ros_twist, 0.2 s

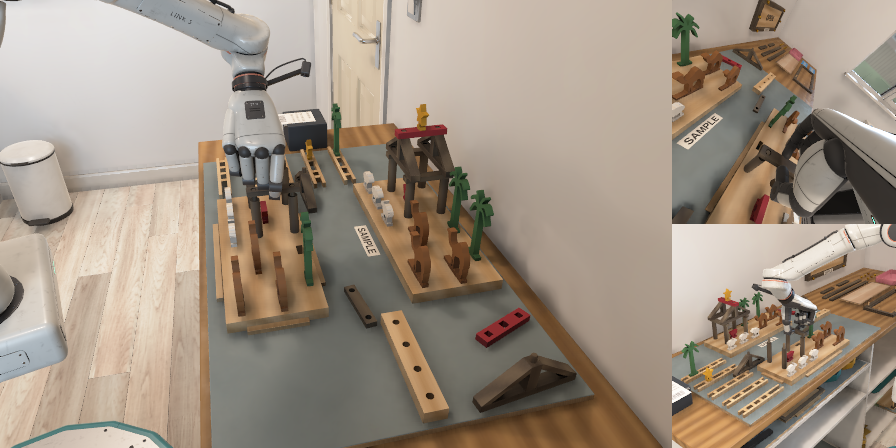R 590 32 127, -1 -1 -100, -30 -95 1, 5, tips 25 47 154, 26 84 156, 9 64 89, -15 61 80, -31 60 72. Base. Camera 280 -807 630, 40 74 -54, 88 -48 -1

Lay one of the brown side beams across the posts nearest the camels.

twist: {linear: {x: 0.002, y: 0.001, z: -0.022}, angular: {x: 0.00, y: 0.00, z: 0.00}}
gripper: {position: 0.000}
thumb: {thumb_x: 0.000, thumb_y: 0.000, thumb_z: 0.000}
index: {index_x: 0.000, index_y: 0.000, index_z: 0.000}
middle: {middle_x: 0.000, middle_y: 0.000, middle_z: 0.000}
ring: {ring_x: 0.000, ring_y: 0.000, ring_z: 0.000}
little: {little_x: 0.000, little_y: 0.000, little_z: 0.000}
cmd_vel: {linear: {x: 0.000, y: 0.000}, angular: {z: 0.00}}
